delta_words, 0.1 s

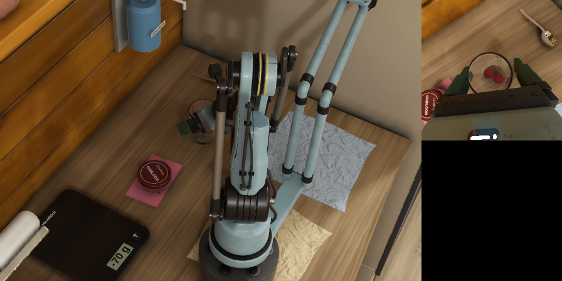R 26 1160 1086, -39 77 51, 80 0 60, 94. Camera 1206, 3 75 66, 100 -4 0

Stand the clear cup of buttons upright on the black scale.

R near 1 tipaway 0 close 28
